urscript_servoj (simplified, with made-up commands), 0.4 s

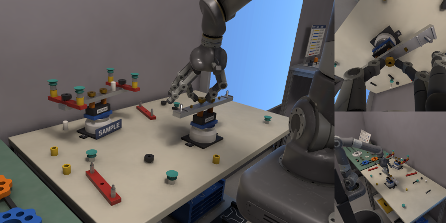R joints 46 -11 36 130 -15 55 -75, 447 -80 169, 19 -16 -97, 63 77 0, 22, tips 0 -24 175, 30 108 170, 0 21 178, -30 97 175. Torso joints 680. Base. Camera -74 634 428, 64 -68 -34, -71 -70 6
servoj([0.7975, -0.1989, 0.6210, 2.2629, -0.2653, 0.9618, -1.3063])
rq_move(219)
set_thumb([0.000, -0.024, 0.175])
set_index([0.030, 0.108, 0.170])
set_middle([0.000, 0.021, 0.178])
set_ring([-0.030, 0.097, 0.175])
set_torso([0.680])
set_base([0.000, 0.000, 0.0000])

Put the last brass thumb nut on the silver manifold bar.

servoj([0.7978, -0.1868, 0.6254, 2.2733, -0.2684, 0.9377, -1.2885])
rq_move(244)
set_thumb([0.000, -0.019, 0.174])
set_index([0.030, 0.108, 0.171])
set_middle([0.000, 0.010, 0.174])
set_ring([-0.030, 0.097, 0.176])
